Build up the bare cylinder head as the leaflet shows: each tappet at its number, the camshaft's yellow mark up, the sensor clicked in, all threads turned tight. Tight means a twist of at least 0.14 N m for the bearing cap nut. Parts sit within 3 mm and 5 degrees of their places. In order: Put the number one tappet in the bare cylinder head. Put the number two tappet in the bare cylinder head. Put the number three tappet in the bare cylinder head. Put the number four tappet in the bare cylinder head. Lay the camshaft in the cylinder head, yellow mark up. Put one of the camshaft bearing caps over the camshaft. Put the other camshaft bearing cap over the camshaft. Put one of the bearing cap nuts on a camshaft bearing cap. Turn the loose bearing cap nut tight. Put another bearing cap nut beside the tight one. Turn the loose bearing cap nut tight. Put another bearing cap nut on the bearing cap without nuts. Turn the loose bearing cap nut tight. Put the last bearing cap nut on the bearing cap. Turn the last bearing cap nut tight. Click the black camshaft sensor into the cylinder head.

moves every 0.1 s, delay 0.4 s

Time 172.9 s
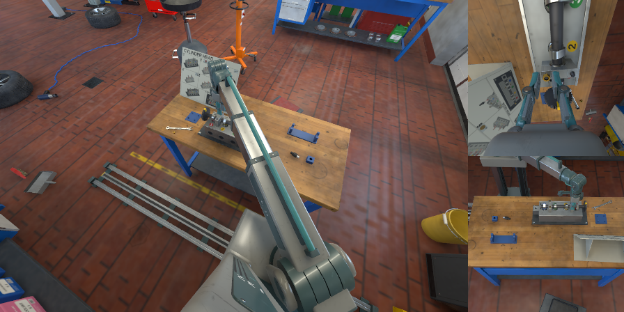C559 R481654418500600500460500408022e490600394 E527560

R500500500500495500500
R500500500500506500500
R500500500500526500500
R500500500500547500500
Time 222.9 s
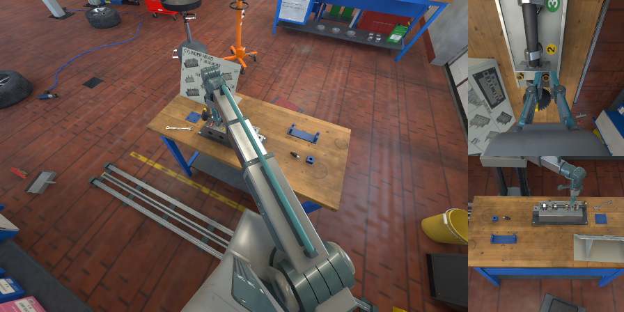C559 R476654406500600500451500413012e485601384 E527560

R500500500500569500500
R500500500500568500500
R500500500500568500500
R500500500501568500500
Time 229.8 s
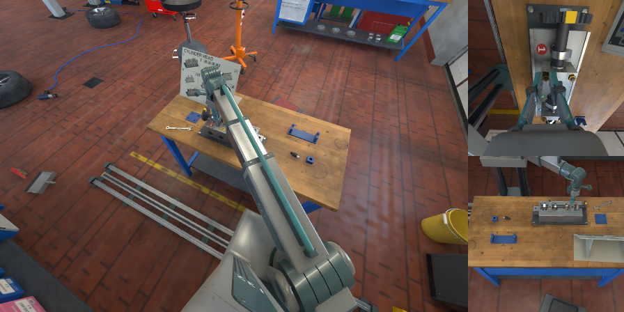C559 R476655406500600500546500589013e486601384 E527560

R500500500500500500510
R500500500500500500509
hold
hold
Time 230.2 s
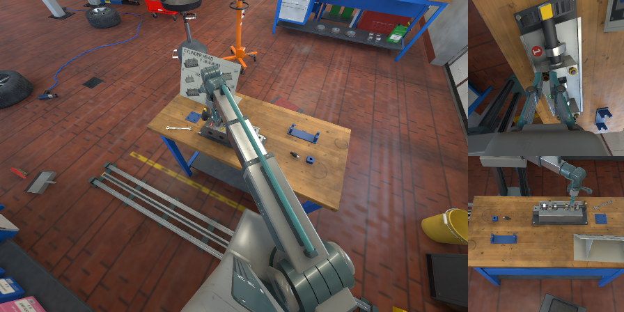C559 R476655406500600500563500578012e485601384 E527560

R500500500500496500500
R500500500500477500500
R500500500500454500500
R500500500500438500500
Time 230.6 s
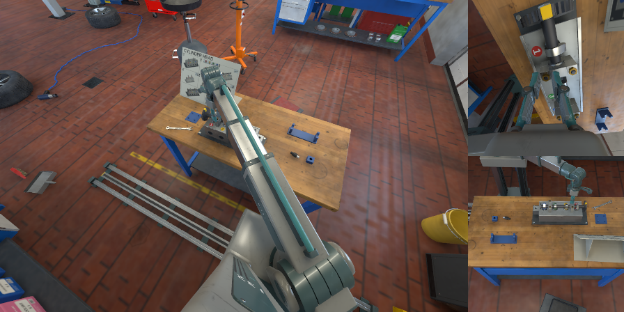C559 R476655406500600500563500578022e485601384 E527560

R500500500500433500500
R500500500500432500500
R500500500500431500500
R500500500500431500500
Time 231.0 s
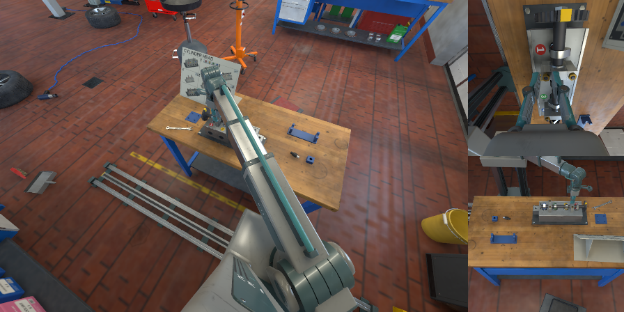C559 R476655406500600500534500594022e485601384 E527560

R500500500500431500500
R500500500500431500500
R500500500500431500500
R500500500500431500500
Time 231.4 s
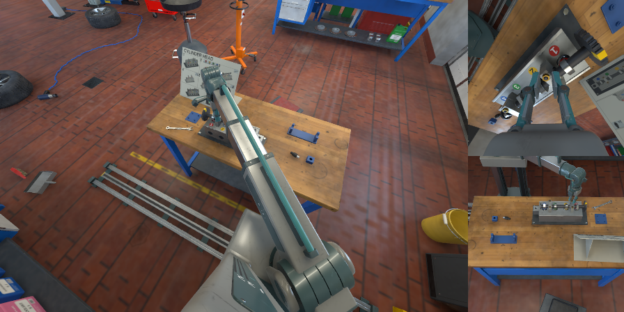C559 R476655406500600500454500589022e485601384 E527560

R500500500500431500500
R500500500500431500500
R500500500500431500500
R500500500500431500500
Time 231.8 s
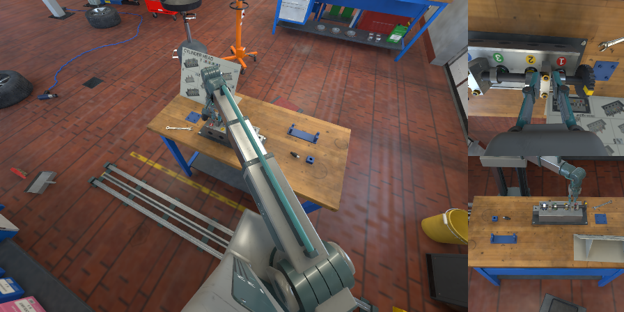C559 R476655406500600500403500525022e485601384 E527560

R500500500500431499500
R500500500500431499500
R500500500500431500500
R500500500500431500500
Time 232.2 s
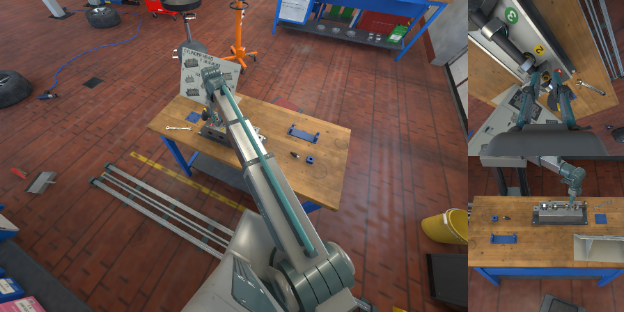C559 R476655406500600500417500444022e486601384 E527560

R500500500500435500485
R500500500500455500500
R500500500500477500500
R500500500500495500500
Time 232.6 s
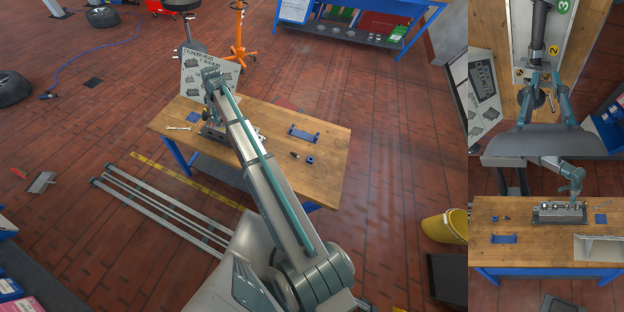C559 R476655406500600500486500401022e485601384 E527560

R500500500500506500500
R500500500500526500500
R500500500500546500500
R500500500500561500500
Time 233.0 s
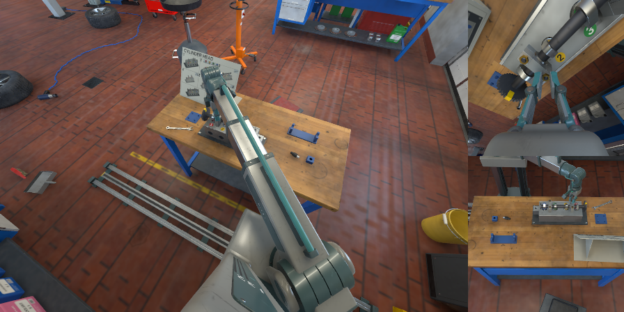C559 R476655406500600500535500406013e486601384 E527560

R500500500500566500500
R500500500500567500500
R500500500500567500500
R500500500500568500500
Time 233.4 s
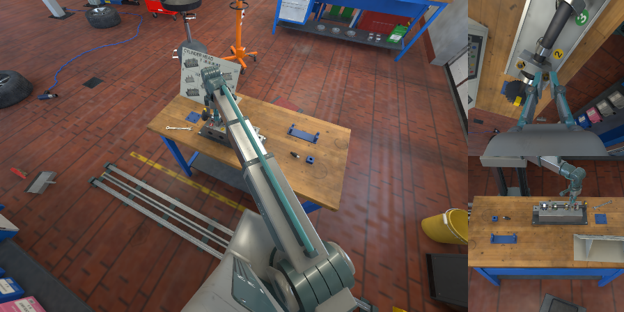C559 R476655406500600500501500400013e485601384 E527560

R500500500500568500500
R500500500500568500500
R500500500500567500500
R500500500500567500500
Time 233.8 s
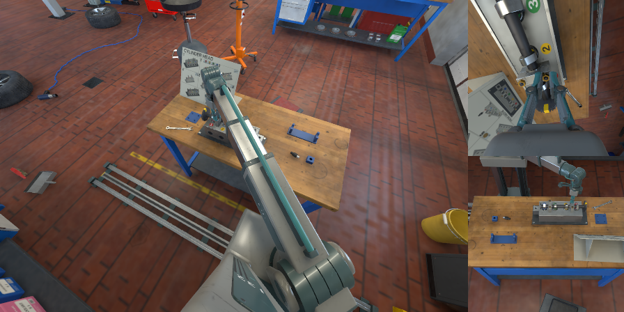C559 R476655406500600500428500431013e485601384 E527560

R500500500500567500500
R500500500500568500500
R500500500500568500500
R500500500500567500500
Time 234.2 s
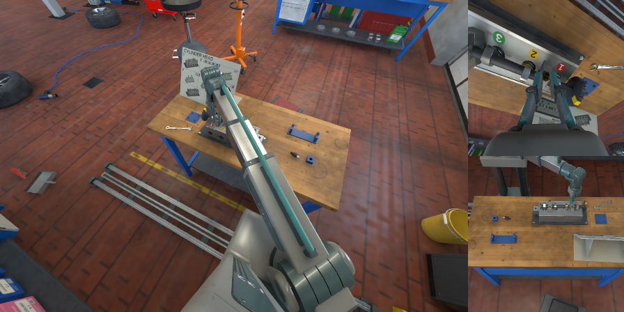C559 R476655406500600500400500506013e486601384 E527560

R500500500500567500500
R500500500500567500500
R500500500500567500500
R500500500500563500500
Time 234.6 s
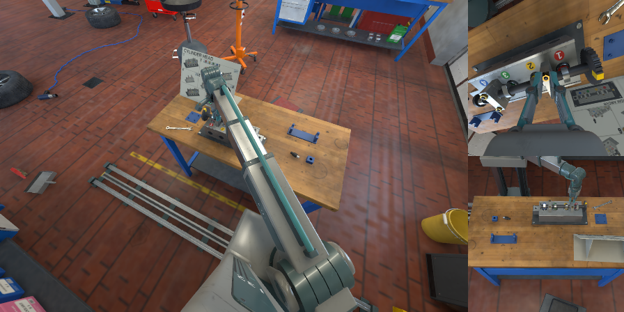C559 R476655406500600500436500577013e485601384 E527560

R500500500500557500500
R500500500500545500500
R500500500500533500500
R500500500500520500500
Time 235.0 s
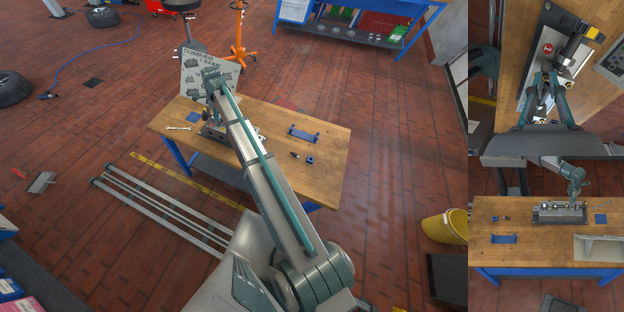C559 R476655406500600500512500599013e485601384 E527560

hold
hold
hold
hold
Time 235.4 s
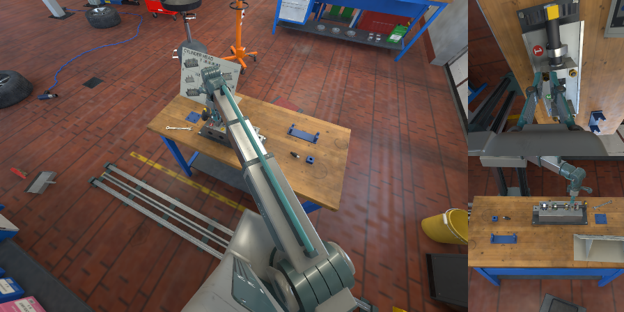C559 R476655406500600500559500580013e486601384 E527560

R500500500500500500513
hold
hold
hold
hold
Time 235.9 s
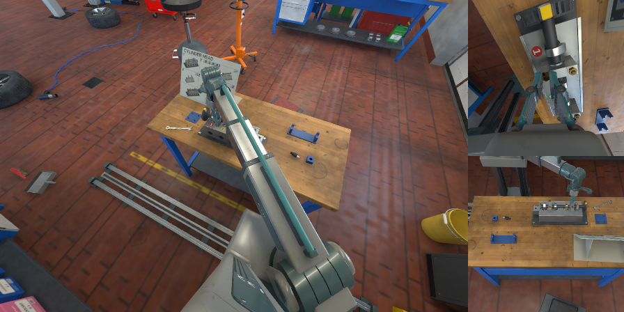C559 R476655406500600500563500577013e486601384 E527560

hold
R503490499500501500514
R508474497
R521465493
R537469487
R550484483
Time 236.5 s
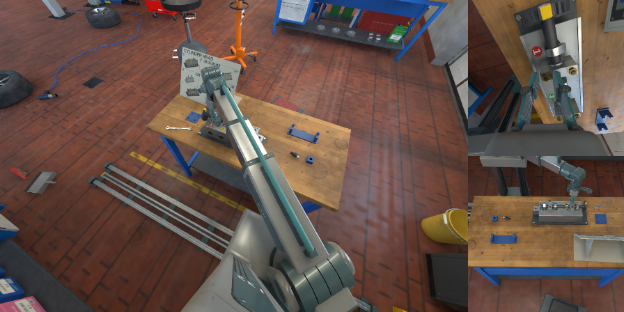C559 R476655406500600500563500578026e486601384 E527560

R558498481
R559508480
R559513480
R559515480500501499500
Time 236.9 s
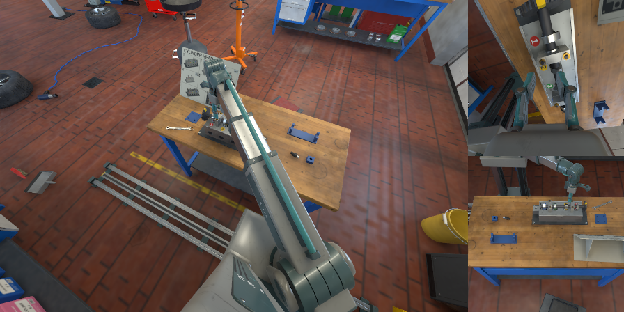C559 R482645404500600500564500577040e491593382 E527560

R559516480
R559516480
R559515480
R559515480
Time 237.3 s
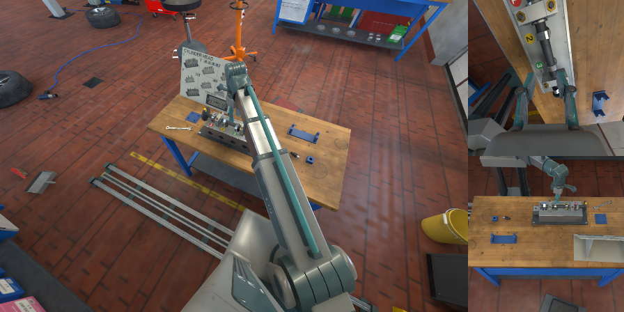C559 R502646398499600500564501577040e509594374 E527560

R559515480
R559515480500501500500
R560515480
R560515480
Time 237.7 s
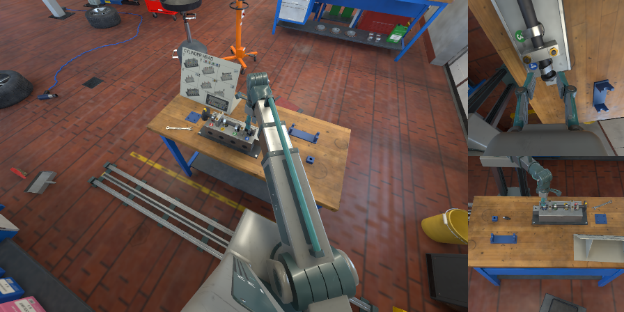C559 R523652391500600500564500576040e527599366 E527560

R559515480
R559515480
R559516480500501499500
R558519480
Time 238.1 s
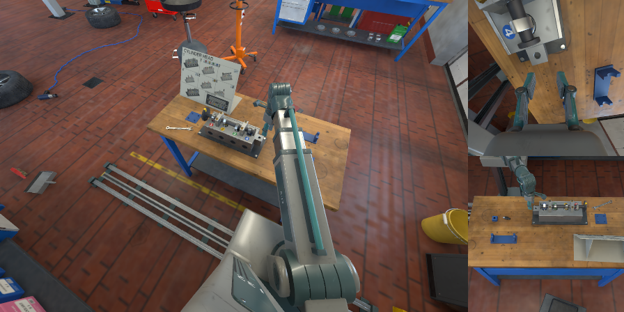C559 R544657384499600500565501576040e545604359 E527560

R555523481
R546528484
R534532489
R520528493
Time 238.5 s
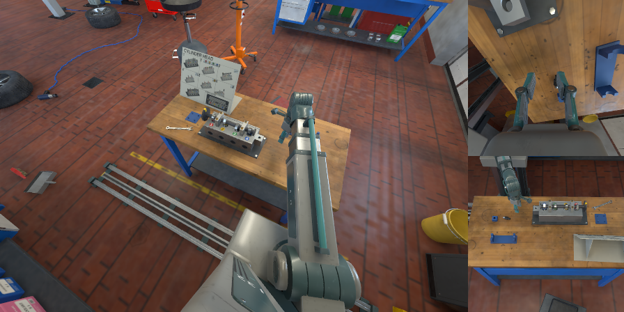C559 R565663377499600500565501576040e562608352 E527560

R509517497
hold
R501501500
hold
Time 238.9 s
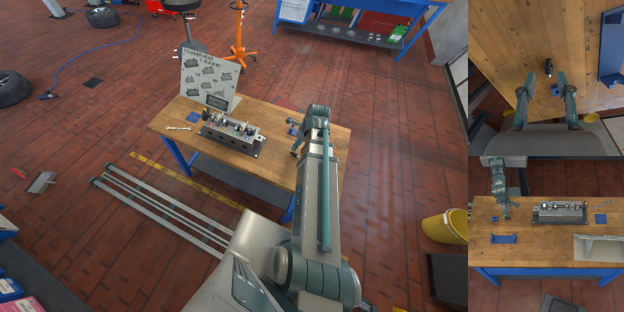C559 R582672371499600500566500575040e576616347 E527560

R500500500
R500506500
R500517500
R501526500
R501530500
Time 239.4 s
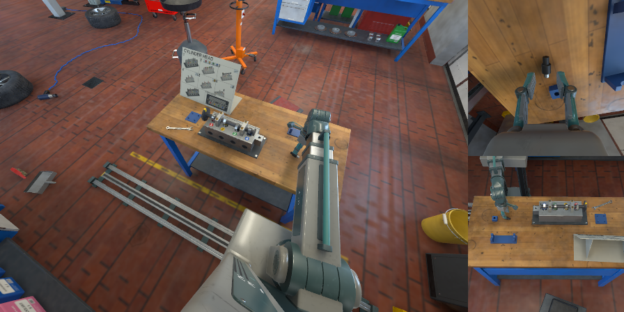C559 R585676370500600500566500575040e578620346 E527560

R501526499
R500521499
R500514500
R500509500
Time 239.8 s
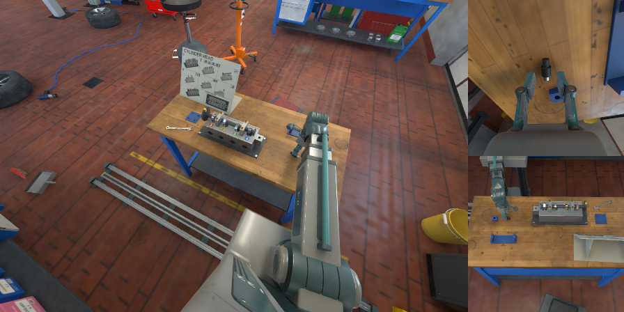C559 R585681370500600500566500575040e578624346 E527560

hold
hold
hold
R500500500500501500473
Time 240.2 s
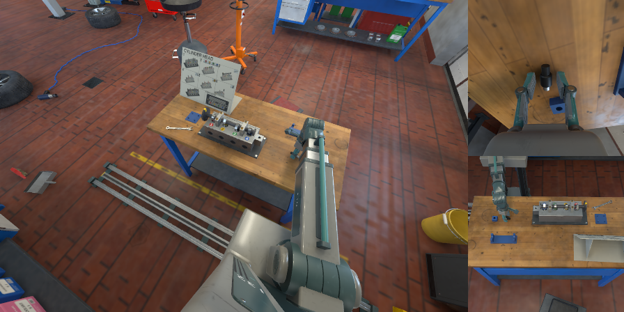C559 R585689370500600500566500575040e578630346 E527560

hold
hold
hold
hold
hold
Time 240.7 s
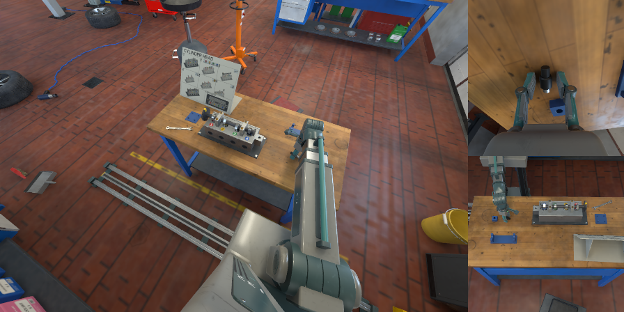C559 R585690370500600500566500575040e578631346 E527560

hold
hold
hold
hold
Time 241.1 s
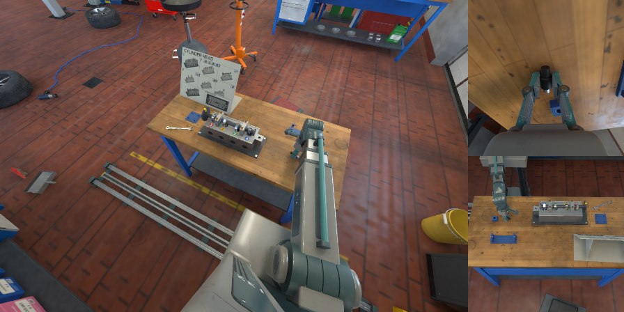C559 R585690370500600500567500575022e578631346 E527560

R491486503502499504500
R481472506505498510500
R467463509512495523500
R458464512519493535500
R451466514524492543500
R449466516527492545500
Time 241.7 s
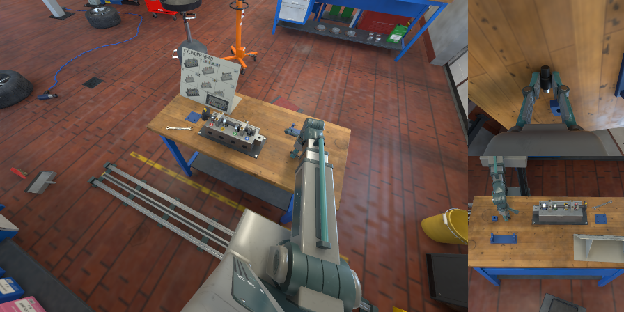C559 R583688370497600501566501575021e578630346 E527560

R448466516528493545500
R448466516530494545500
R448467516531495545500
R449469515531496544500
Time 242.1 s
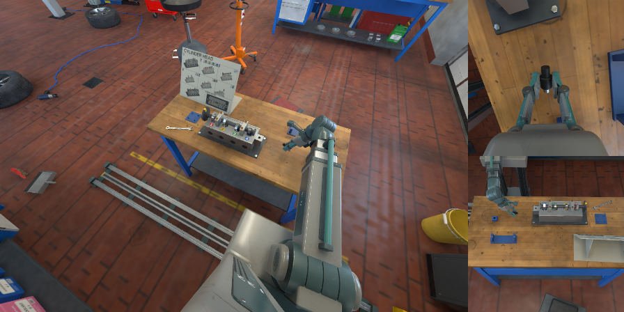C559 R569675375458589520558509581021e583624341 E527560

R452477514528498540500
R458487513523499534500
R469501510515500522500
R482512506
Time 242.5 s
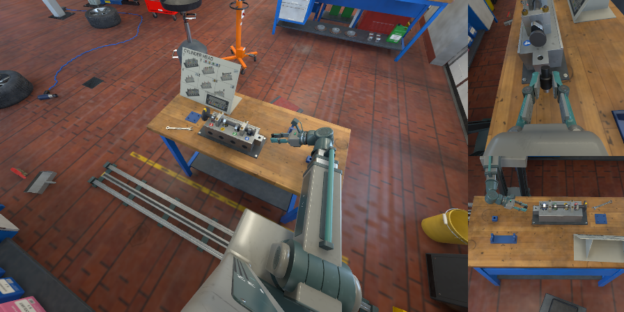C559 R550664380419544539546506588021e587633335 E527560

R492512502
R497507500
hold
hold
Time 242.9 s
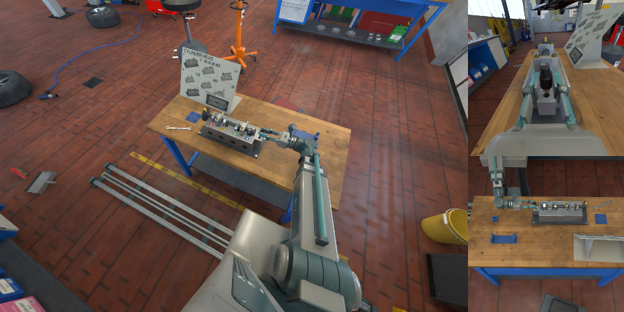C559 R536660384410501544544500590021e580651336 E527560

hold
hold
R500502500
R500505500
R500507500
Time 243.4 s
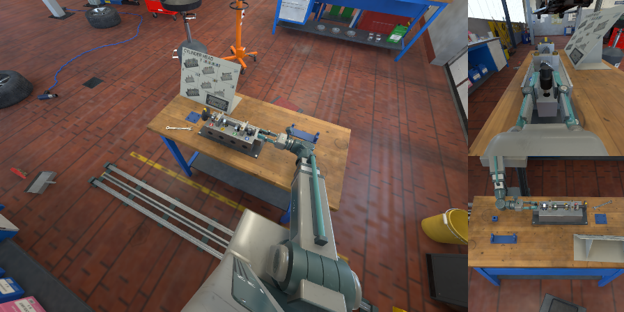C559 R535663384410500544544500590021e579655337 E527560

R500507500
R500506500
R500506500
R500507500
R500507500
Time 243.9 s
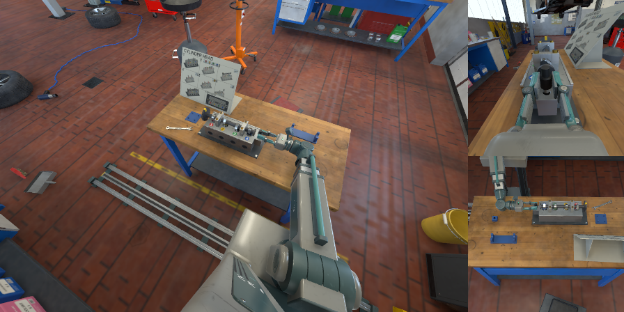C559 R535665384410500544544500590021e579656337 E527560

hold
hold
hold
R500503500
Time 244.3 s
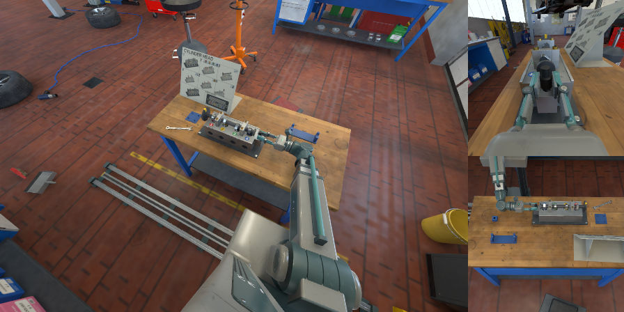C559 R535667384410500544544500590021e579658337 E527560

R500506500
R500507500
R500508500
hold
R500509501
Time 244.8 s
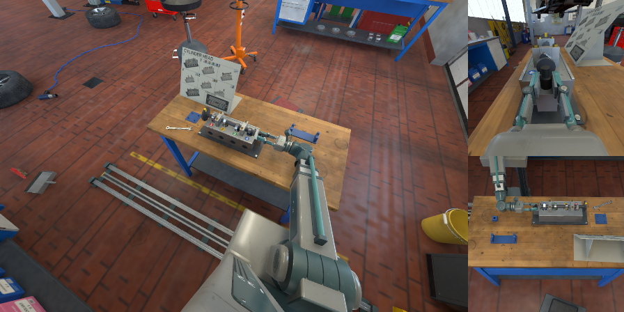C559 R535668384410500544544500590021e579659337 E527560

hold
R500508500
R500505500
R500501500
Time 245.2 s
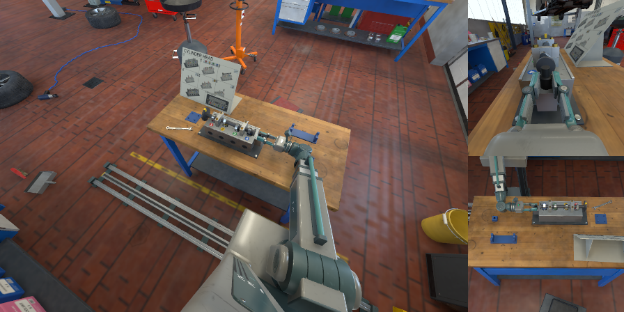C559 R535668385410498544544500590022e579660338 E527560

R500499500
R500498500
R500497500
hold
hold
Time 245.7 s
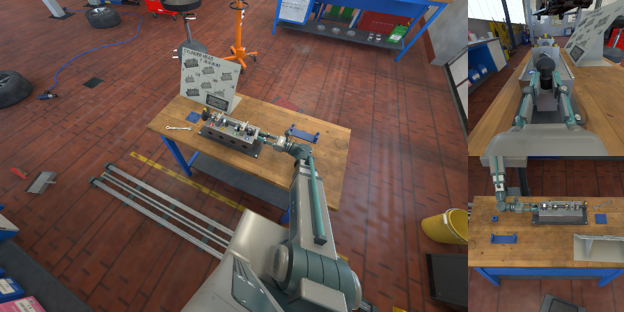C559 R535668385410499544544500590021e579660337 E527560

R500499500
R500500500500500500511
hold
hold
